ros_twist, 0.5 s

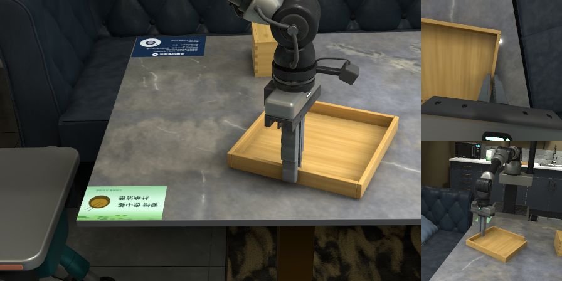R 701 -76 23, 0 0 -100, -41 -91 0, 8. Camera 636 -1042 693, -6 85 -53, 100 4 -4

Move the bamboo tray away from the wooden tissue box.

twist: {linear: {x: -0.001, y: 0.000, z: -0.005}, angular: {x: -0.02, y: 0.02, z: 0.00}}
gripper: {position: 0.040}
